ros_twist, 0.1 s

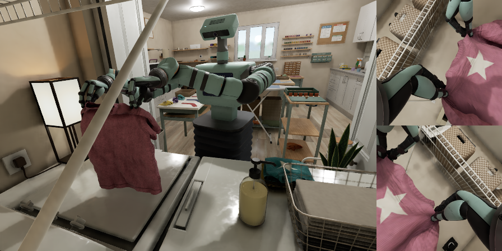R 740 -121 347, 68 23 -69, 61 34 71, 0, tips 13 33 106, 18 43 106, 2 40 105. L 684 35 347, 61 23 -76, -79 18 -59, 0, tips 13 -31 106, 19 -42 105, 3 -38 105. Base. Camera 1015 464 470, -76 -55 -35, -57 82 -6

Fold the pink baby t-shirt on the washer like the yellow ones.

right_twist: {linear: {x: 0.042, y: 0.011, z: -0.008}, angular: {x: -0.15, y: -0.15, z: 0.18}}
right_gripper: {position: 0.000}
right_thumb: {thumb_x: 0.000, thumb_y: 0.000, thumb_z: 0.000}
right_index: {index_x: 0.000, index_y: 0.000, index_z: 0.000}
right_middle: {middle_x: 0.000, middle_y: 0.000, middle_z: 0.000}
left_twist: {linear: {x: 0.041, y: 0.018, z: -0.011}, angular: {x: 0.32, y: -0.05, z: -0.33}}
left_gripper: {position: 0.000}
left_thumb: {thumb_x: 0.000, thumb_y: 0.000, thumb_z: 0.000}
left_index: {index_x: 0.000, index_y: 0.000, index_z: 0.000}
left_middle: {middle_x: 0.000, middle_y: 0.000, middle_z: 0.000}
cmd_vel: {linear: {x: 0.000, y: 0.000}, angular: {z: 0.00}}
